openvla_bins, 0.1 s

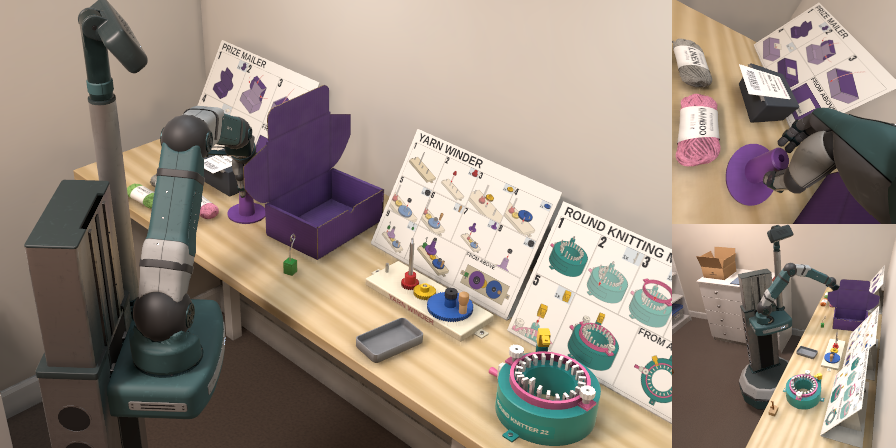R -229 -95 2518, 0 85 52, 18 -51 84, 43, tips 15 18 125, 21 76 125, 4 76 125. Base. Camera 1313, 0 -85 -52

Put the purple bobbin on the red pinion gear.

128 128 128 128 128 128 114 128 128 128 128 128 128 128 128 128 128 128 128
